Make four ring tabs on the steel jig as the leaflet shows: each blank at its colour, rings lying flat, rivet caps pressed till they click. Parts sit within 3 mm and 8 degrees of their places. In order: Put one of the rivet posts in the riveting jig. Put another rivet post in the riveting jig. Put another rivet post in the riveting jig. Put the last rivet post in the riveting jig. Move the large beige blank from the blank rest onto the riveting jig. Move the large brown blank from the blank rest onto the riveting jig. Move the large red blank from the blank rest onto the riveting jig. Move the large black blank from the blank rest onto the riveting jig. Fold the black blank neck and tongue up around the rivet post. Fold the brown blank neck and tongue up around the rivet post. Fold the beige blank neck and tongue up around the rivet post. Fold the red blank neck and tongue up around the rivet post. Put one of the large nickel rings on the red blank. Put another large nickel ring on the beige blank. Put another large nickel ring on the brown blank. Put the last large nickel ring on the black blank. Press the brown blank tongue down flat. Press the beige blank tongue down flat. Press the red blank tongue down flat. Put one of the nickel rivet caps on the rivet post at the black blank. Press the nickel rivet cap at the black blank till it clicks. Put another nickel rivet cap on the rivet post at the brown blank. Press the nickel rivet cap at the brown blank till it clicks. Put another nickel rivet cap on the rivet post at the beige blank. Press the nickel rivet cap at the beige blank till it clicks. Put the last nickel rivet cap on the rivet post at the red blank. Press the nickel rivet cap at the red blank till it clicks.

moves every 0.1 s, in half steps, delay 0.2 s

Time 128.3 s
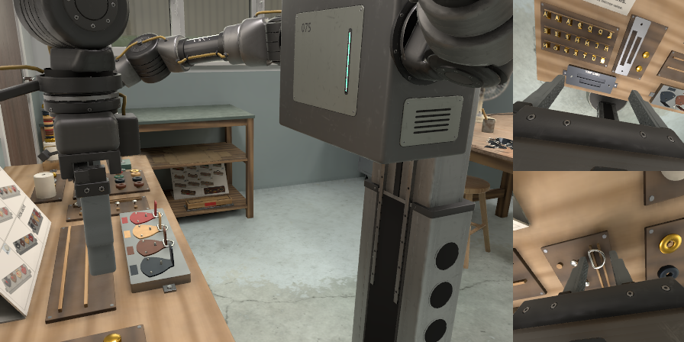C517 R372610528500600500467500594038e426509534 L458547341500600500461500592110e511462315

hold
hold
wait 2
R500488500
R502476497500502500500
R519470481500512500500
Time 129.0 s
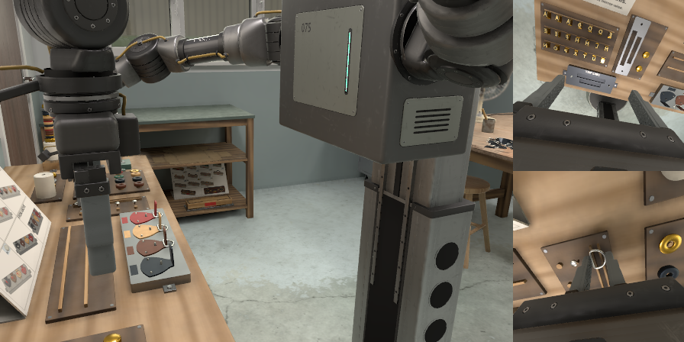C517 R372610528500600500467500594025e426509534 L458547341500600500461500592110e511462315

R538472463500522500500
R556476443497532501500
R568480432497536501500
R575482424497538501500
R573484423497538501500
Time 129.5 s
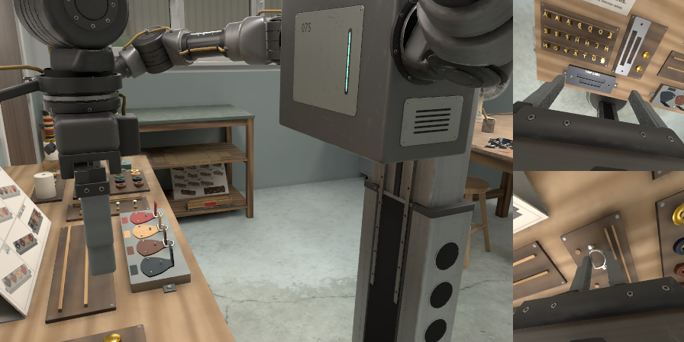C517 R380603520499600499483501599025e428504542 L458547341500600500461500592110e511462315

R575486424498540499500
R576486423498540499500e498496496
R574488422497540501500
R574488422496540500500
R576490423497540498500
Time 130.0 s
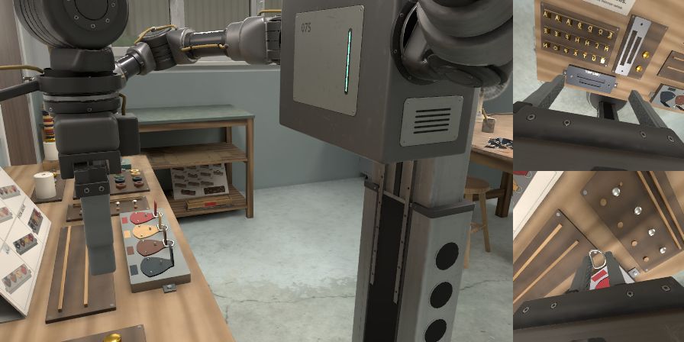C517 R399599500498600498517502598025e431503547 L458547341500600500461500592110e511462315

R575492424498538499500
R576494423498538499500
R574494422497540501500e479508444
R574494422497540501500e477502433
R576494423497540501500e475488417
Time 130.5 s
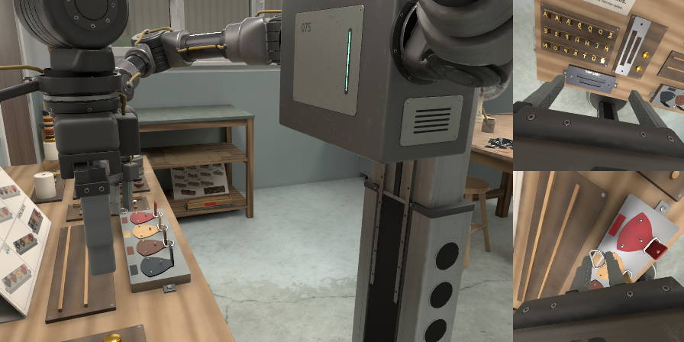C517 R417597481496600497549504587025e428505539 L458547341500600500461500592110e511462315

R576494423498540499500e475484406
R574494422498540499500e478476391
R576496423498540499500e485488386
R574496422497540501500e492486379
R575502424497540501500e501488372
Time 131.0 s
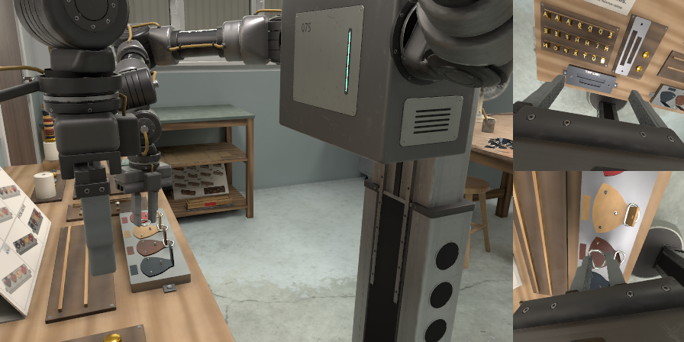C517 R436596461494600497576506565025e421502518 L458547341500600500461500592110e511462315

R570506428499538502500e508494372
R555504445500528500500
R538504463498520499500
R520504480498512499500
R510504492
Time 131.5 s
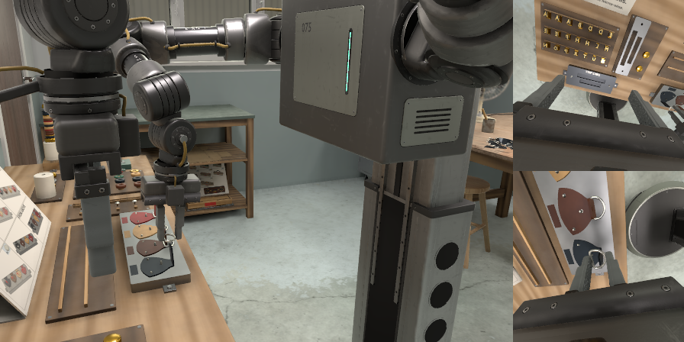C517 R453596444493600498592508539025e422501488 L458547341500600500461500592110e511462315

R504502498500502500500
hold
hold
hold
hold
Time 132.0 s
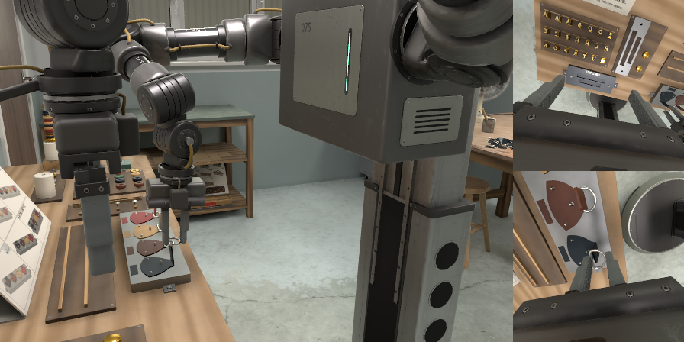C517 R455597442493600497593508535025e423502483 L458547341500600500461500592110e511462315

R496504500
R495508497
R495512497
R498516499
R502524501
R503530502
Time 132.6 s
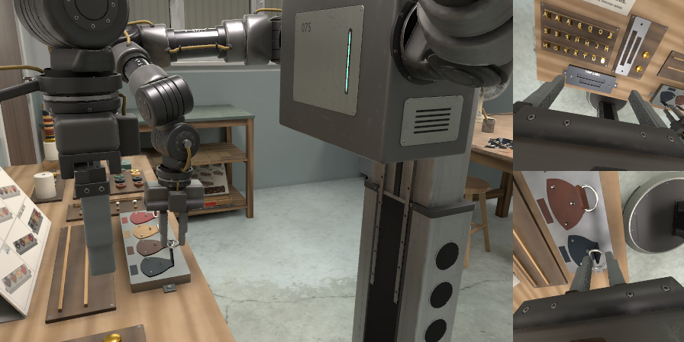C517 R454599441493600498593508535025e423503483 L458547341500600500461500592110e511462315

R503534502
R503534502
R502524501
R504514500
R504506500
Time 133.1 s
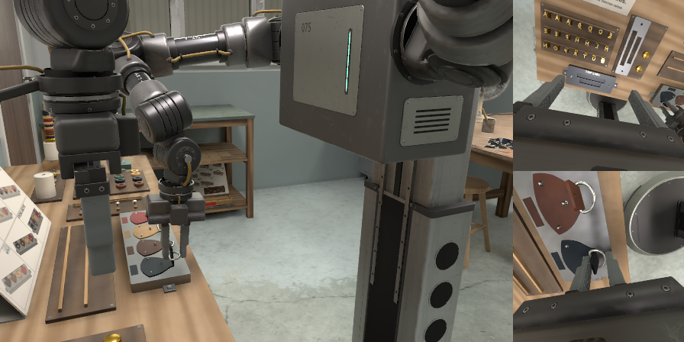C517 R454605442493600498593508535025e423510484 L458547341500600500461500592110e511462315

R502504501
hold
hold
hold
R500500500500500500510
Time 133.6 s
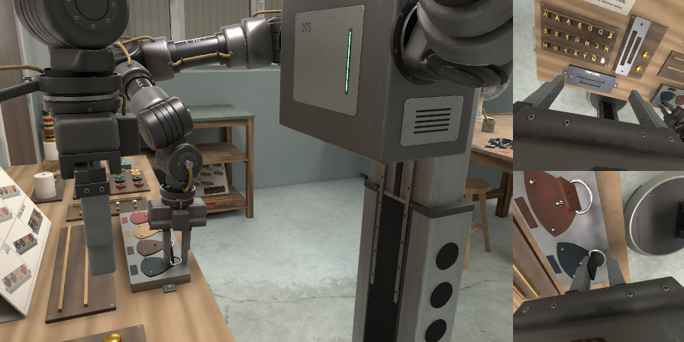C517 R455608442493600497593508535025e424512484 L458547341500600500461500592110e511462315

R500500500500500500508
hold
hold
R502488501
R502468501
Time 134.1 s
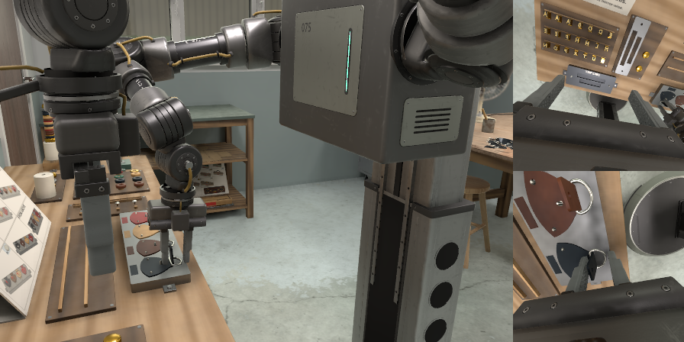C517 R455608442493600497593508535033e424512484 L458547341500600500461500592110e511462315

R500452500
R500446500
R509456504502500497467e498460496
R522476510505500489500e496474502
R524492511504500486500
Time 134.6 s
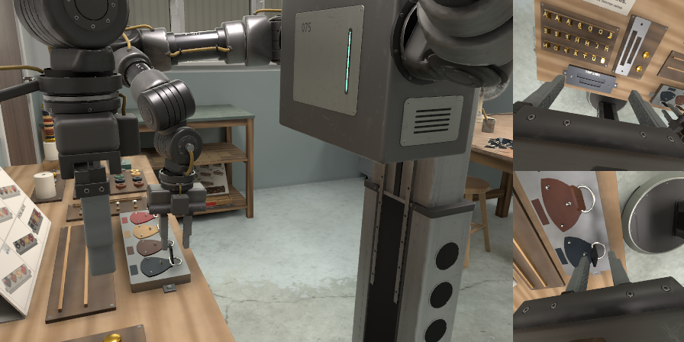C517 R455599442493600497593508535033e423505484 L458547341500600500461500592110e511462315

R515500507504500491500
R503506499
R498520499
R494524498
R488516497
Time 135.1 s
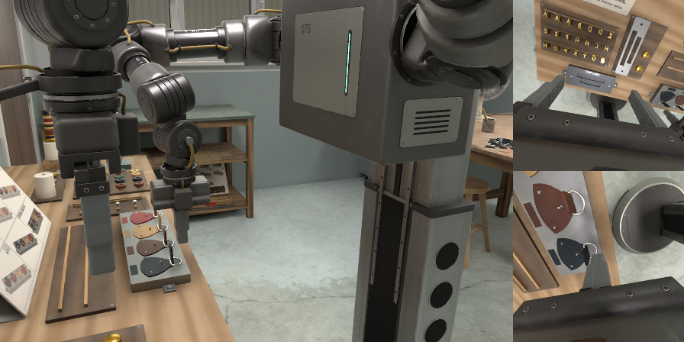C517 R459598443500600500594500535000e423502484 L458547341500600500461500592110e511462315

R484506495
R486500496
R489500495
R487500494
R487504494
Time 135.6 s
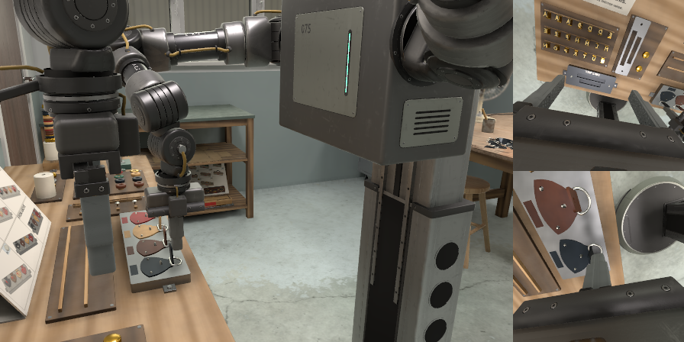C517 R456601443500600500594500535000e423505485 L458547341500600500461500592110e511462315

R486506496
R488508497
R489510495
R491512496
R493514496
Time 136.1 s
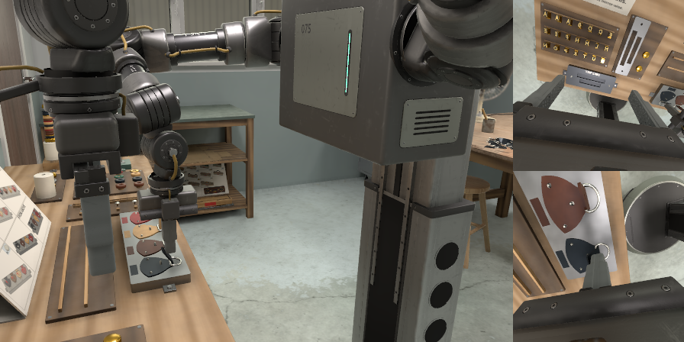C517 R452602441500600500594500535000e422506486 L458547341500600500461500592110e511462315

R497514498
R498512499
R497510501
R499508502
hold
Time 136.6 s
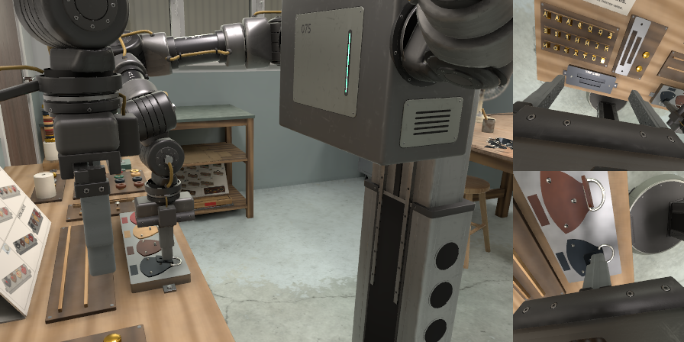C517 R451605441500600500594500535000e423508486 L458547341500600500461500592110e511462315

hold
hold
R511484524
R521470549
R517468580
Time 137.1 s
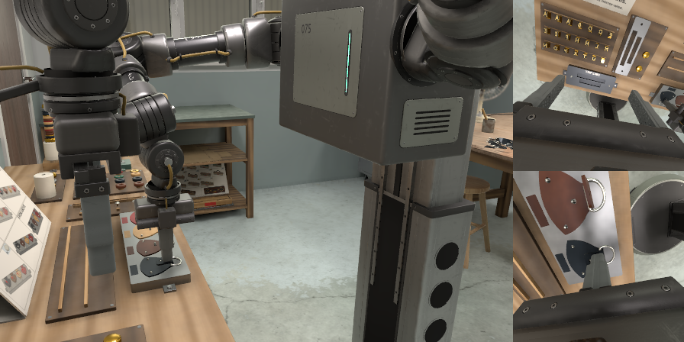C517 R451606441500600500594500535000e423509486 L458547341500600500461500592110e511462315

R506480594
R489490591e493486593
R476498570e497488582
R475500536e499488549
R480502509e499498523
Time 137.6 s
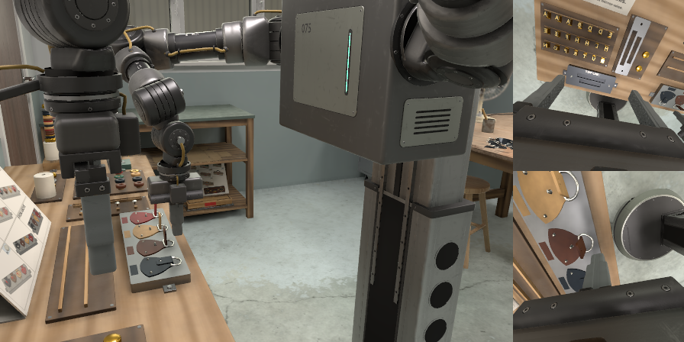C517 R452600461500600500594500535000e421505503 L458547342500600500461500592110e511462315

R484500495e500498504
R487500494
R486500496
R486502496
R487506494
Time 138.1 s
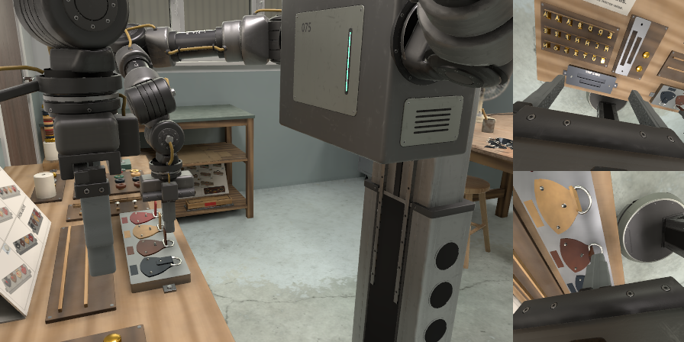C517 R448601463500600500594500535000e421504509 L458547341500600500461500592110e511462315

R487508494
R489510495
R489510495
R492512497
R494514498
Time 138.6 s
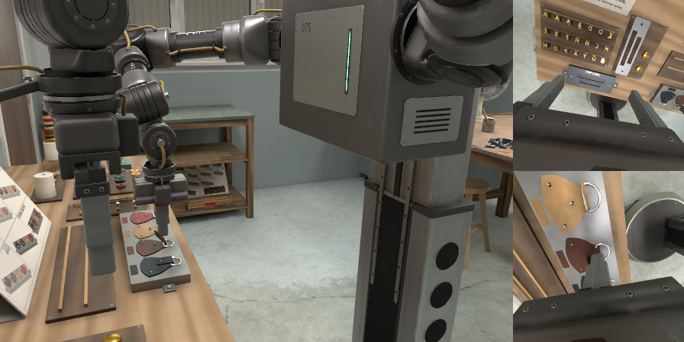C517 R445603462500600500594500535000e421504509 L458547341500600500461500592110e511462315

R498514499
R498512499
R498508499
R500506500
hold
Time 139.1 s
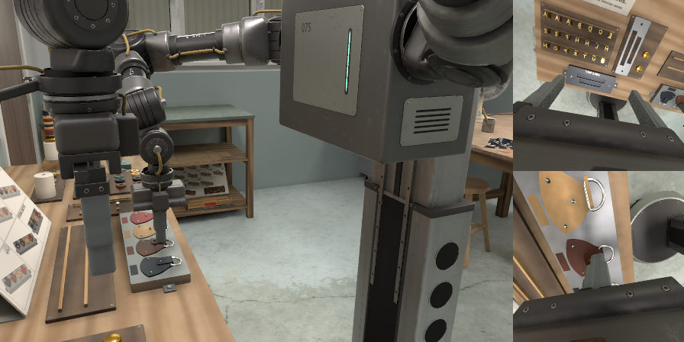C517 R443606461500600500594500535000e421507509 L458547341500600500461500592110e511462315

hold
hold
hold
R511484524
R520470551
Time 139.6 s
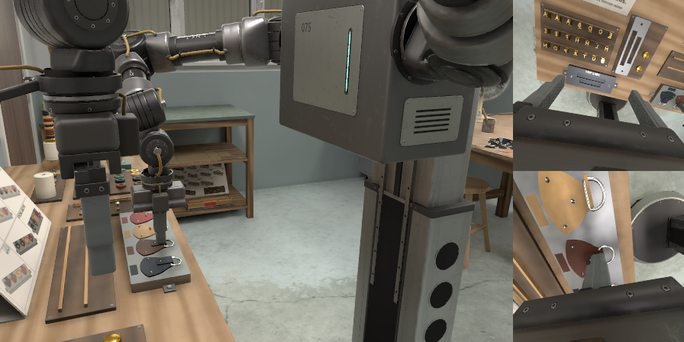C517 R443606461500600500594500535000e421507509 L458547341500600500461500592110e511462315

R517468580
R507480597e513476601
R489490591e519482603
R476496568
R475500536
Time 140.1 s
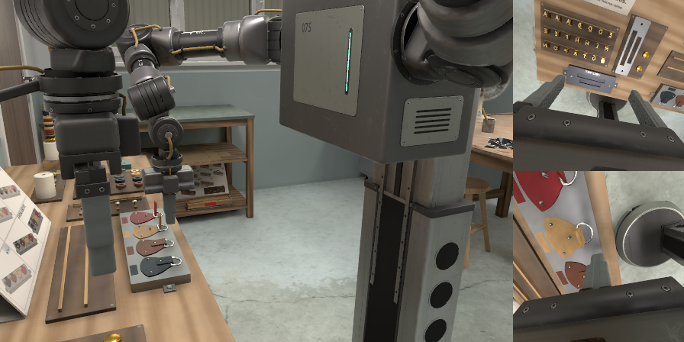C517 R446601478499600500594501535000e423503523 L458547341500600500461500592110e511462315

R477500509
R484500495
R488500492
R489502495
R486502496
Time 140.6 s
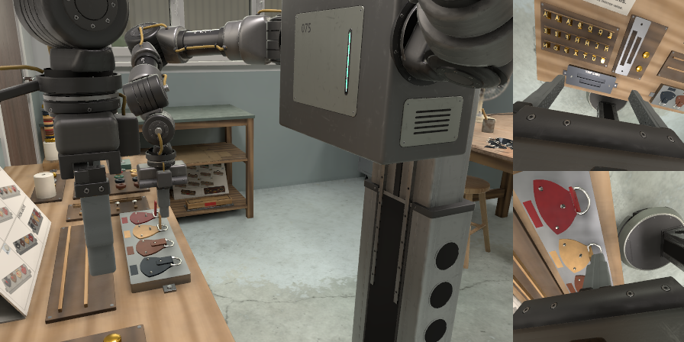C517 R441601484500600500594500535000e426502535 L458547341500600500461500592110e511462315

R486504496
R487508494
R489510495
R489512495
R491512496
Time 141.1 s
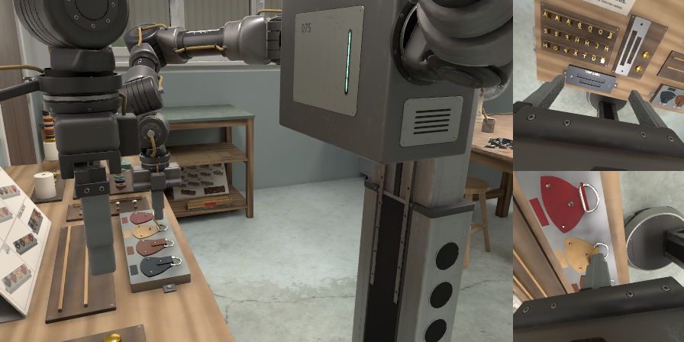C517 R437602483500600500594500535000e425502534 L458547341500600500461500592110e511462315

R495514497
R498514499
R500512500
R500508500
R500506500
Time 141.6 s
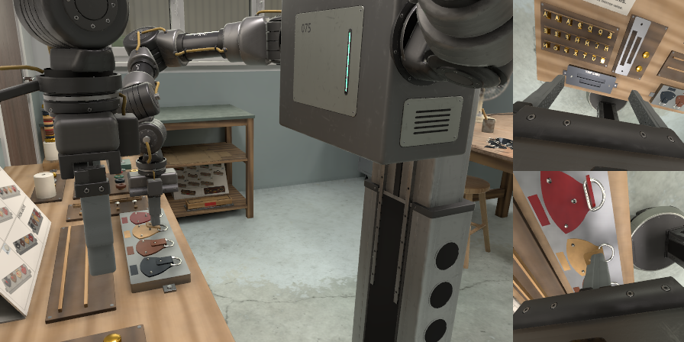C517 R436605482500600500594500535000e425504533 L458547341500600500461500592110e511462315

hold
hold
hold
R511484524
R520470551
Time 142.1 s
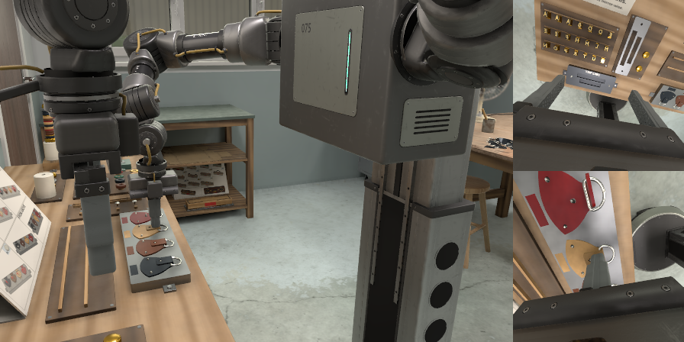C517 R436606482500600500594500535000e425505533 L458547341500600500461500592110e511462315

R517468580
R507478597e546476603
R490490589
R476498568
R473502535
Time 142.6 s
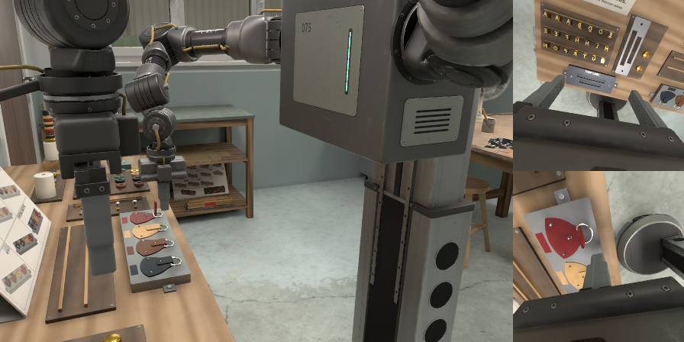C517 R438601499500600500594500535000e431501548 L458547341500600500461500592110e511462315

R478500508
R484500495
R487500494
R487500494
R487502494
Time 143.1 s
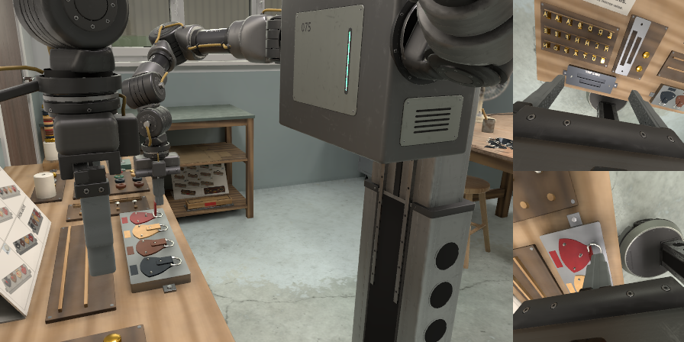C517 R433601504500600500594500535000e436500557 L458547341500600500461500592110e511462315

R486506496
R488508497
R489510495
R489512495
R492512497
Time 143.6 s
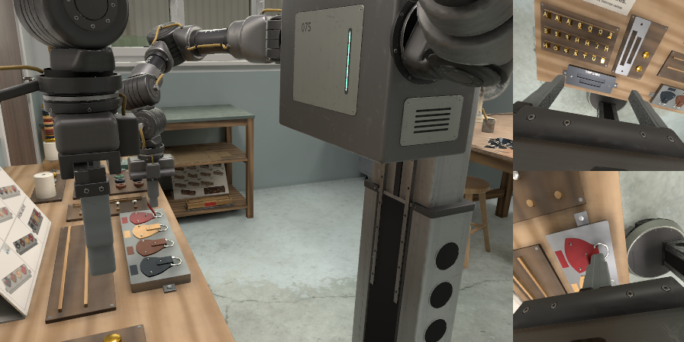C517 R430602503500600500594500535000e435501555 L458547341500600500461500592110e511462315

R494512498
R497512498
R498512499
R500510500
R500506500
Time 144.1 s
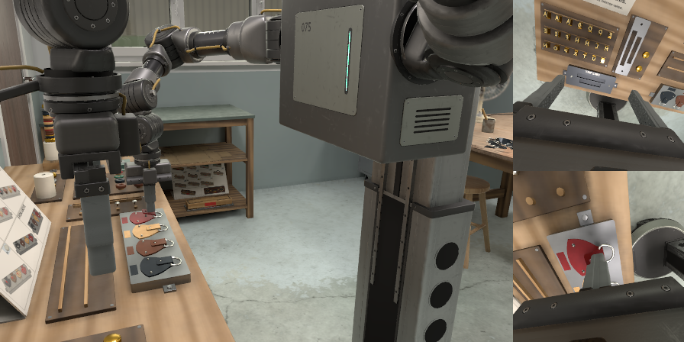C517 R428605502500600500594500535000e434502553 L458547341500600500461500592110e511462315

hold
hold
R500496500
R500490500500498500519
R493484503500488500500
R486482507500478500500
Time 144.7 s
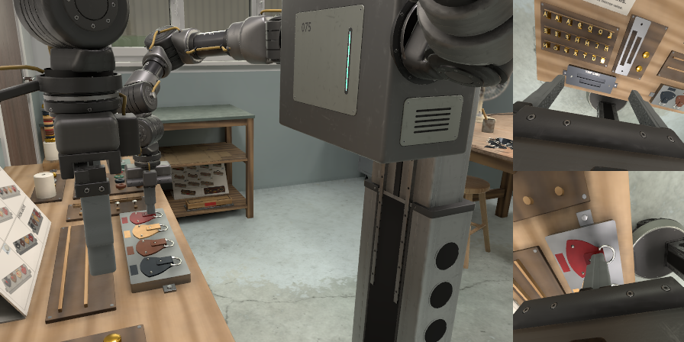C517 R428606502500600500594500535000e434503553 L458547341500600500461500592110e511462315

R475486513500468500500
R468490517500464500500e502484504
R462492518500462500500
R461494520500460500500
R461494520500460500500
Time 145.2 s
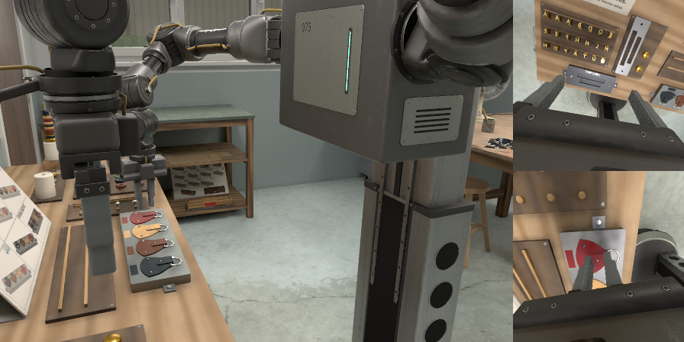C517 R423603505500600500584500554019e435500555 L458547341500600500461500592110e511462315

R462494518500460500500
R462494518500460500500
R462496518500460500500
R461498520500460500500
R461498520500460500500e500506500
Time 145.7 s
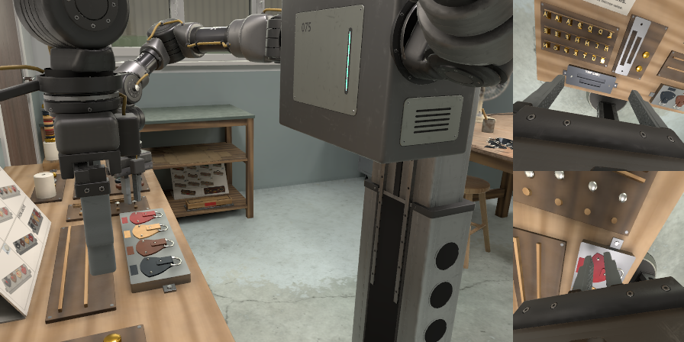C517 R413601510500600500561500579019e435498555 L458547341500600500461500592110e511462315

R461500520500460500500
R461502520499460502500
R462502518499460502500
R462502518502460501500
R462504518502462501500
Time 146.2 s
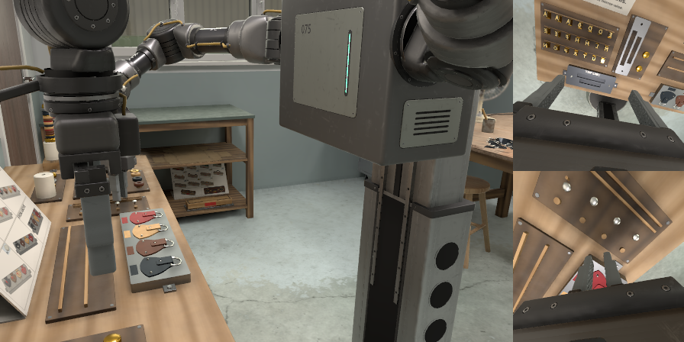C517 R403601515501600500530500596019e435498555 L458547341500600500461500592110e511462315

R462504518500462500500
R462506518500460500500
R462506518499460502500
R463508521499462502500e493510488
R464506519502464501500e491514485
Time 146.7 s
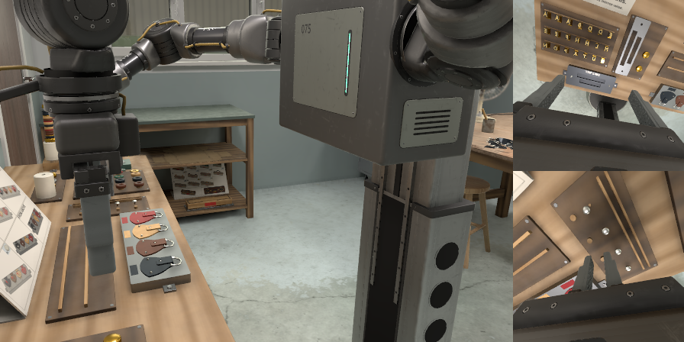C517 R394602519501600500495500600019e433498551 L458547341500600500461500592110e511462315

R470506514502470501500e494510484
R480504509500478500500e494502487
R490502505500488500500
R494500501
hold
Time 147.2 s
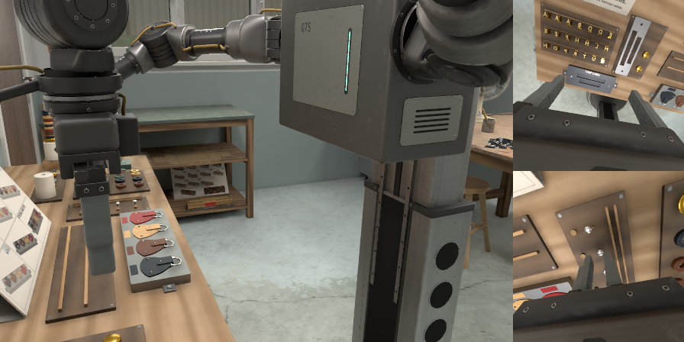C517 R386604524500600500467500594019e431500548 L458547341500600500461500592110e511462315

hold
R500512500
R500526500
R502528501500498500500
R502524501
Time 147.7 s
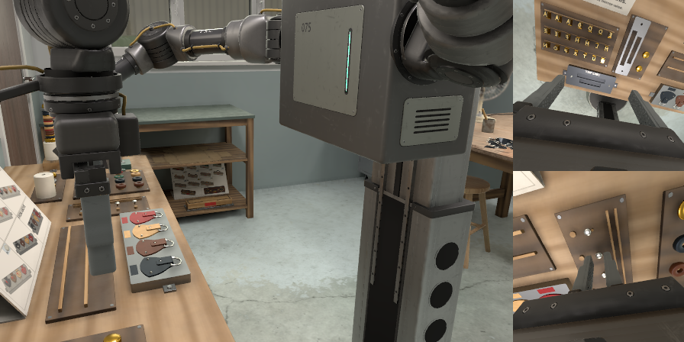C517 R385605524500600500465500594019e431501547 L458547341500600500461500592110e511462315

R500514500
hold
R500502500
R500500500500500500481
hold
hold
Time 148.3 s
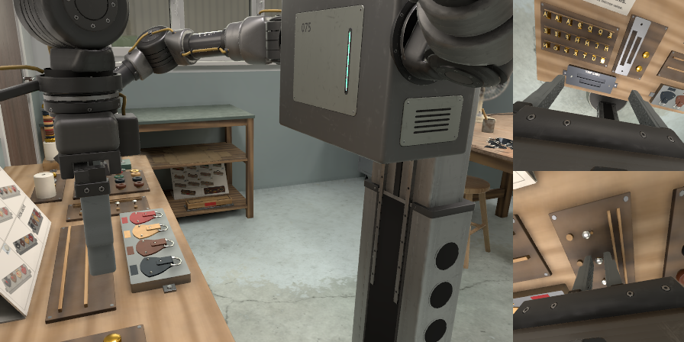C517 R385610524500600500464500593019e430504545 L458547341500600500461500592110e511462315

hold
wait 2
R500488500
R502476497
R517472478
R536476454
